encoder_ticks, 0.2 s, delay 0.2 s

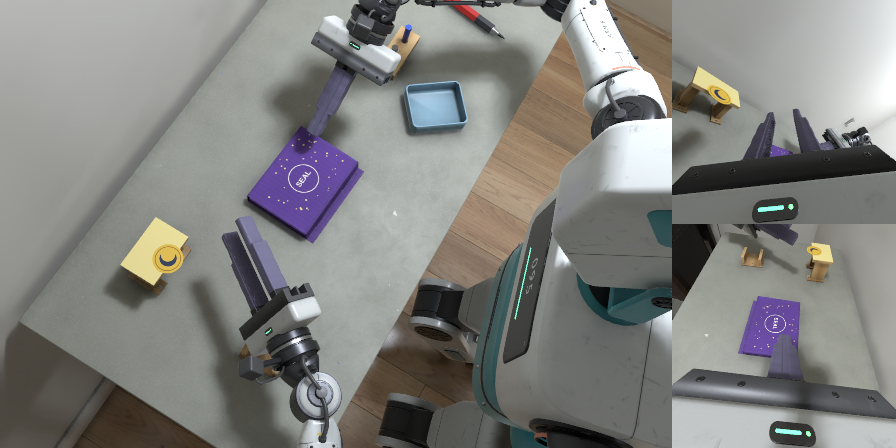R joints 47 67 -43 103 -71 69 -49, 479 -223 874, 19 68 -71, 96 -28 -1, 0. L joints 56 51 -81 120 -35 -21 -23, 527 10 939, 68 -73 -2, -37 -37 85, 34. Torso joints 270. Base. Camera 380 318 1940, 2 -34 -94, -95 -29 9
2578,2808,1564,3217,1241,2828,1486,0,2683,2631,1130,3416,1649,1805,1789,34,270,0,0,2048

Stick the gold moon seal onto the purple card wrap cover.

2577,2808,1564,3217,1241,2828,1485,1,2657,2604,1149,3503,1842,1510,1803,34,270,0,0,2048
